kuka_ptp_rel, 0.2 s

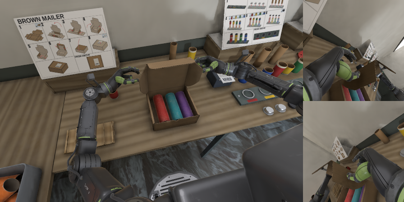R joints 63 51 -73 75 -4 40 165, 580 -154 205, -16 99 -1, 99 16 0, 28, tips 15 17 124, 15 76 125, 6 44 74, -10 40 66, -21 39 60. L joints 43 35 -27 69 128 -57 10, 589 151 204, -20 -98 0, -98 20 -2, 42, tips 15 -19 124, 23 -75 125, 6 -75 125, -10 -41 66, -21 -39 60. Torso joints 381. Base. Camera 82 173 686, 58 -10 -81, -21 -98 -3

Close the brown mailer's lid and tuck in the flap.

R: PTP_REL {A1 1.61, A2 -3.97, A3 -0.54, A4 -6.92, A5 -0.80, A6 4.75, A7 0.26}
L: PTP_REL {A1 3.59, A2 -2.82, A3 -0.71, A4 -6.55, A5 -0.20, A6 -3.42, A7 -1.96}
L: GRIP(43.9)
